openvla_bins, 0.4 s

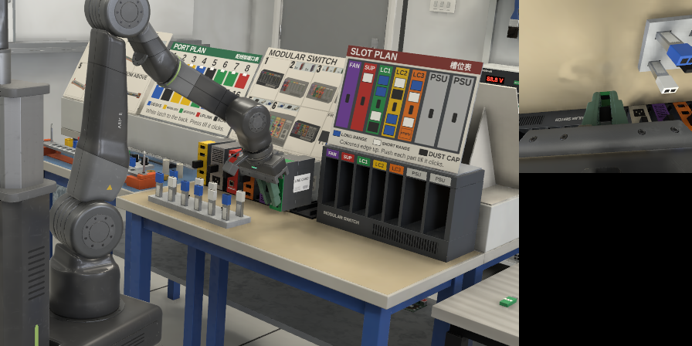R 29 61 1841, 23 81 54, -74 -21 64, 14. Base. Camera 574, 7 -97 -24

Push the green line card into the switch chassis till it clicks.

154 142 69 128 128 128 0 128 128 128
